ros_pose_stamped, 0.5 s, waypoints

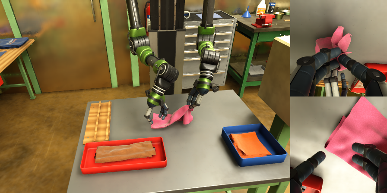R 555 -81 904, -1 1 -100, -61 79 2, 46, tips 0 -32 146, 12 31 147, -12 31 147. L 525 86 961, 4 -39 -92, 100 9 0, 0, tips 0 8 145, 12 -4 147, -12 -4 146. Base. Camera 1372 -87 1560, -84 -5 -54, -3 100 -4
right_pose: {position: {x: 0.5549, y: -0.0805, z: 0.9042}, orientation: {x: 0.325, y: -0.946, z: -0.008, w: 0.001}}
right_gripper: {position: 0.0459}
right_thumb: {thumb_x: 0.0000, thumb_y: -0.0320, thumb_z: 0.1458}
right_index: {index_x: 0.0115, index_y: 0.0310, index_z: 0.1466}
right_middle: {middle_x: -0.0115, middle_y: 0.0310, middle_z: 0.1469}
left_pose: {position: {x: 0.5252, y: 0.0864, z: 0.9607}, orientation: {x: 0.660, y: 0.724, z: -0.133, w: 0.149}}
left_gripper: {position: 0.0000}
left_thumb: {thumb_x: 0.0000, thumb_y: 0.0078, thumb_z: 0.1445}
left_index: {index_x: 0.0115, index_y: -0.0045, index_z: 0.1468}
left_middle: {middle_x: -0.0115, middle_y: -0.0043, middle_z: 0.1465}
base: {forward: 0.0000, left: 0.0000, turn_left: 0.000}

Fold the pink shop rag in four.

right_pose: {position: {x: 0.5601, y: -0.0751, z: 0.8978}, orientation: {x: 0.139, y: -0.990, z: -0.010, w: 0.001}}
right_gripper: {position: 0.0464}
right_thumb: {thumb_x: 0.0000, thumb_y: -0.0323, thumb_z: 0.1458}
right_index: {index_x: 0.0115, index_y: 0.0312, index_z: 0.1466}
right_middle: {middle_x: -0.0115, middle_y: 0.0312, middle_z: 0.1469}
left_pose: {position: {x: 0.5253, y: 0.0863, z: 0.9602}, orientation: {x: 0.653, y: 0.723, z: -0.150, w: 0.169}}
left_thumb: {thumb_x: 0.0000, thumb_y: -0.0142, thumb_z: 0.1327}
left_index: {index_x: 0.0115, index_y: 0.0144, index_z: 0.1370}
left_middle: {middle_x: -0.0115, middle_y: 0.0140, middle_z: 0.1367}
base: {forward: 0.0002, left: -0.0001, turn_left: 0.000}
